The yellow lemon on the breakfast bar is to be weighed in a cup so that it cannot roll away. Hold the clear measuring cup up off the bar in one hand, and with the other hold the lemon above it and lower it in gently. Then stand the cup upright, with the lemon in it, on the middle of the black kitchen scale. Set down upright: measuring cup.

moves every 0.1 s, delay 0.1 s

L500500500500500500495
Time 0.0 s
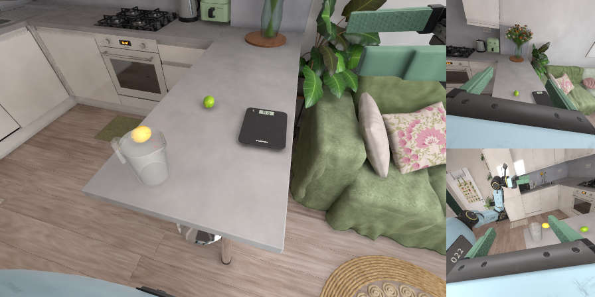C547 R532519304406512532533502594110e616571254 L439509359546512588588510453110e381566289

L498509503
L494523507498501501495
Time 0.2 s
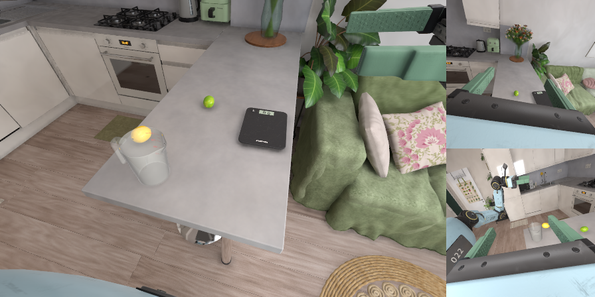C547 R532519304406512532533502594110e616571254 L438509359546512588588510453105e381566289

L490536511497503502500
L487543513496504503495
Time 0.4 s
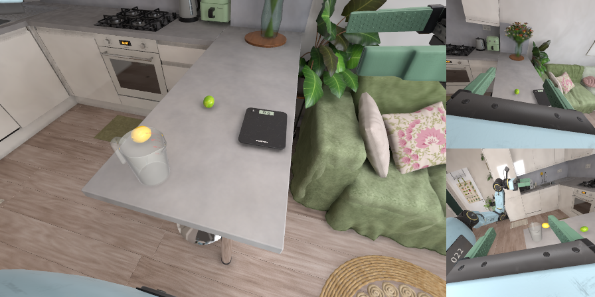C547 R532519304406512532533502594110e616571254 L437516361547514587587510451100e382570288

L486547514495505504500
L485547514494506504500
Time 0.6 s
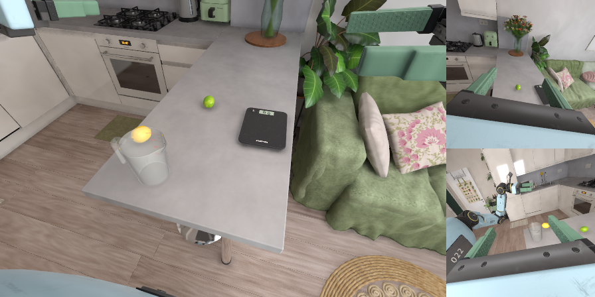C547 R532519304406512532533502594110e616571254 L434525364550518585585510448095e384577284

L484548513493506504500
L484548513493507505500
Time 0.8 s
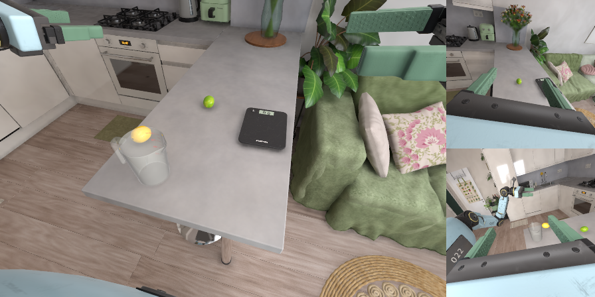C547 R532519304406512532533502594110e616571254 L431535367553523582582510444095e385581280

L484548513492507505500
L484548512492508505500
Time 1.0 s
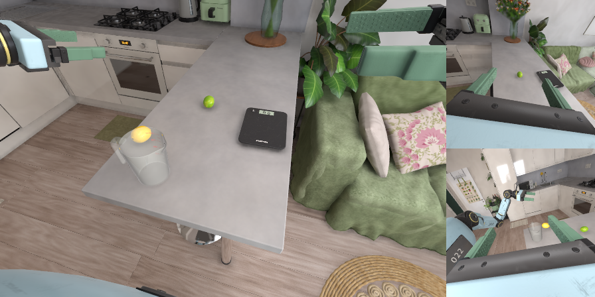C547 R532519304406512532533502594110e616571254 L427549370557531576578510438095e385584277

L484549511492508505500
L485548511492508505500
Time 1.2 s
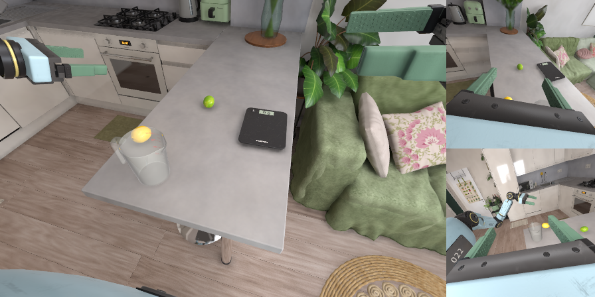C547 R532519304406512532533502594110e616571254 L424556372560536572574509434095e385584276

L486549511491509506500e501498504
L486549510491509506500
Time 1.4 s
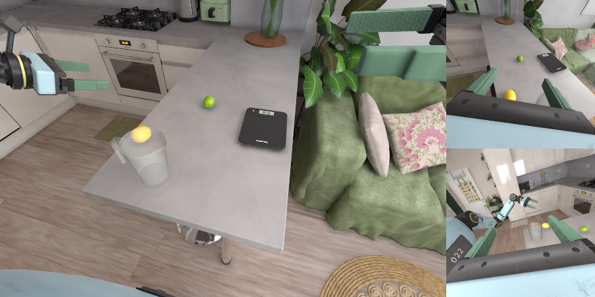C547 R532519304406512532533502594110e616571254 L420570375563544564568507427095e385584276

L487550509492509506500
L488550509492509506500
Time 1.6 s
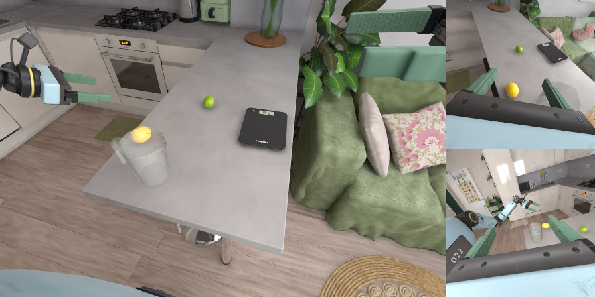C547 R532519304406512532533502594110e616572254 L417581377565551556563505422095e385583278

L490550508492509505500
L492551507493508505500e508499516
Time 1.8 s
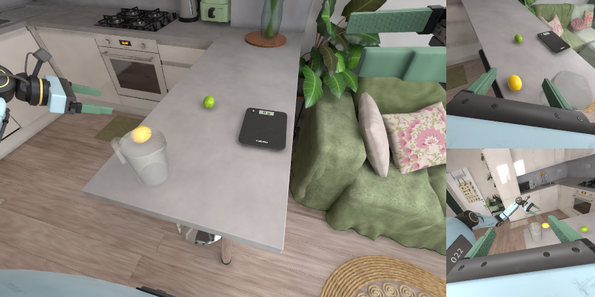C547 R532519304406512532533502594110e616572254 L416589379567555550558504419095e385582280

L496550506494507505500e512502516
L500548505495507505500e513502516
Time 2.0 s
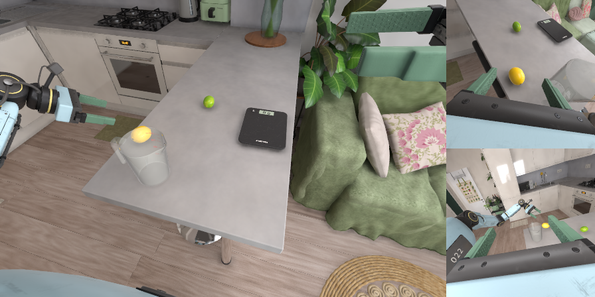C547 R532519304406512532533502594110e616571254 L414600380567560543553502415095e387582283

L503542504496505504500
L506535503498503503500
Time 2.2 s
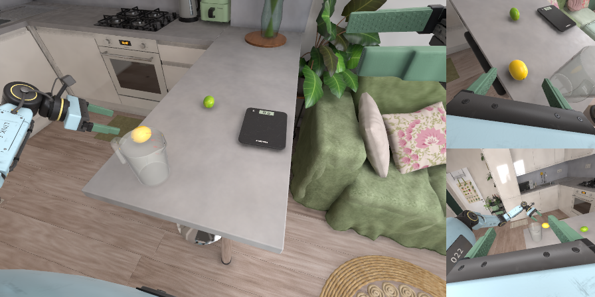C547 R532519304406512532533502594110e616571254 L414610381568563537548500412095e390582287

L505522501499502502500
L502509500
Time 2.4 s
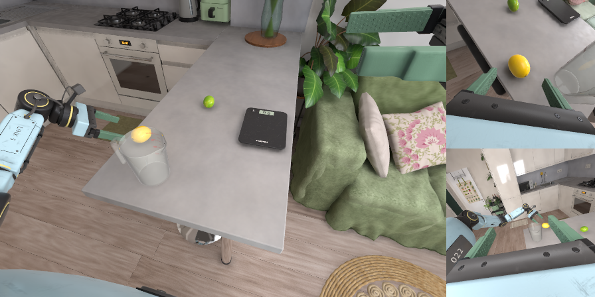C547 R532519304406512532533502594110e616571254 L416617382567565535546500411095e393583289

hold
L500500500
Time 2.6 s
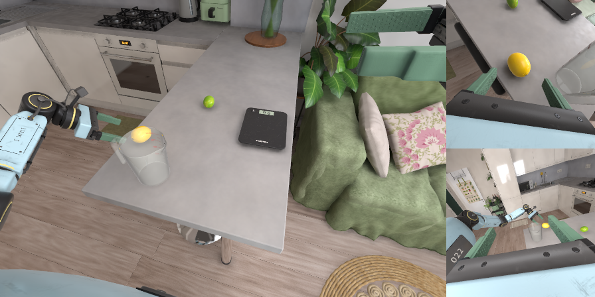C547 R532519304406512532533502594110e616571254 L416618382567565535546500411095e393583289

hold
L505506503501500499500
L513516509501499498495
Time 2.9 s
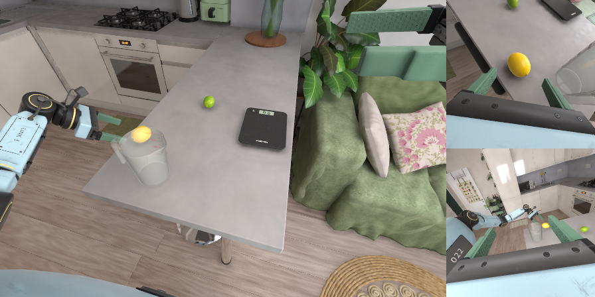C547 R532519304406512532533502594110e616571254 L416618382567565535546500411095e393583289

L520523513501498497500
L523524514502498497495
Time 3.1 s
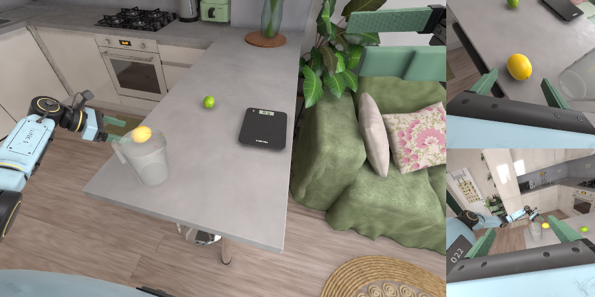C547 R532519304406512532533502594110e616571254 L421624385568563536547500412090e397585291

L523521513
L520518512501499499495
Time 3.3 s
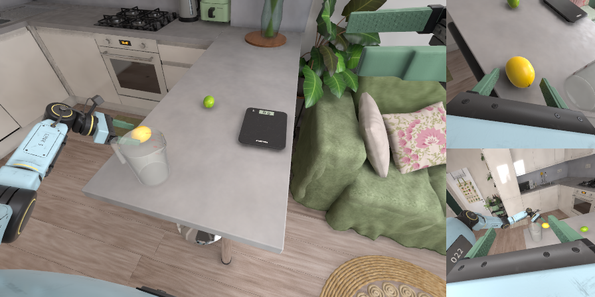C547 R532519304406512532533502594110e616571254 L425627387569562538548500412085e399586292

L514512508
hold
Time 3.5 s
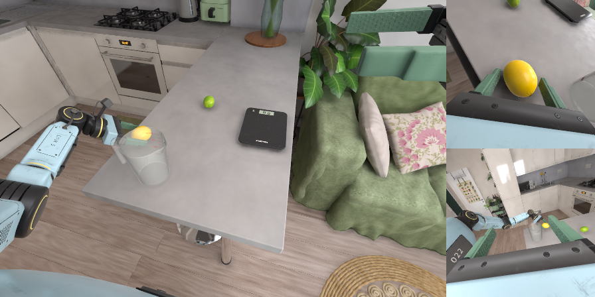C547 R532519304406512532533502594110e616571254 L429631389569561538548500412080e403587295

hold
L500500500500500500495
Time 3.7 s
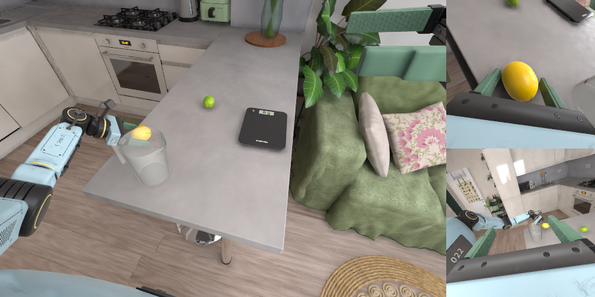C547 R532519304406512532533502594110e616571254 L430631390569561538548500413080e404587296

hold
L500500500500500500495
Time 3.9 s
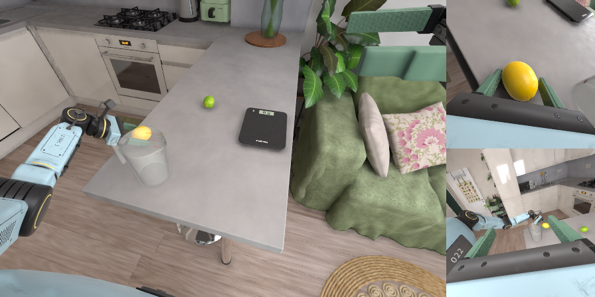C547 R532519304406512532533502594110e616571254 L430631390569561538548500412075e405587296

hold
L500500500500500500495
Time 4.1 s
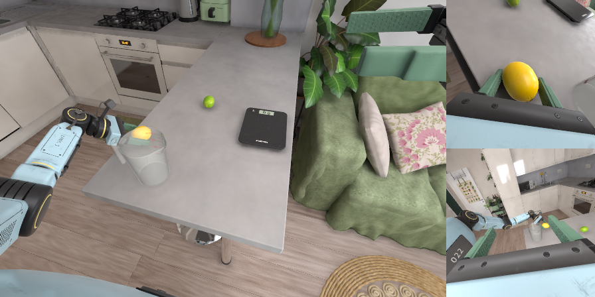C547 R532519304406512532533502594110e616571254 L430631390569561538548500413070e404587296

L500500500
L500500500500500500495
